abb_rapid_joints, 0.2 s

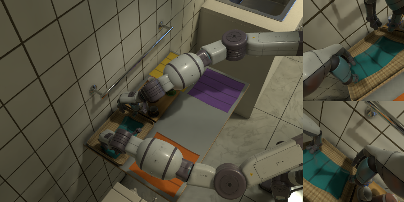R joints 108 -4 -95 50 -136 63 -109, 960 202 85, 10 -2 -99, 99 -6 10, 36, tips 21 30 153, 30 86 155, 6 86 154. L joints 82 36 -38 55 62 -60 -19, 963 402 39, 1 -1 -100, -94 35 -1, 37, tips 21 -30 153, 30 -86 154, 6 -87 154. Torso joints 443. Base. Camera 507 987 1278, 24 -58 -78, -94 -35 -2
T_ROB_R: MoveAbsJ [107.7,-4.3,-94.6,49.5,-135.6,62.9,-108.8], vmax, fine, tool0;
T_ROB_R: g_MoveTo 36.2;
T_ROB_R: Set_thumb [20.9,29.7,153.3];
T_ROB_R: Set_index [29.6,86.0,154.7];
T_ROB_R: Set_middle [5.7,86.5,154.5];
T_ROB_L: MoveAbsJ [82.2,35.6,-38.2,55.1,62.2,-59.7,-18.6], vmax, fine, tool0;
T_ROB_L: g_MoveTo 36.7;
T_ROB_L: Set_thumb [21.1,-29.5,153.2];
T_ROB_L: Set_index [29.6,-86.4,154.5];
T_ROB_L: Set_middle [6.0,-86.8,154.4];
Set_torso [442.6];
Set_base [0.0,0.0,0.0];

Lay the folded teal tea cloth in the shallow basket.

T_ROB_R: g_MoveTo 36.3;
T_ROB_R: Set_thumb [21.1,29.5,153.3];
T_ROB_R: Set_index [29.5,86.1,154.7];
T_ROB_R: Set_middle [5.8,86.7,154.5];
T_ROB_L: MoveAbsJ [82.0,35.4,-38.4,54.8,61.7,-59.4,-18.7], vmax, fine, tool0;
T_ROB_L: g_MoveTo 37.0;
T_ROB_L: Set_thumb [21.2,-29.4,153.3];
T_ROB_L: Set_index [29.6,-86.3,154.4];
T_ROB_L: Set_middle [6.0,-86.9,154.4];
Set_base [0.0,-0.1,0.0];
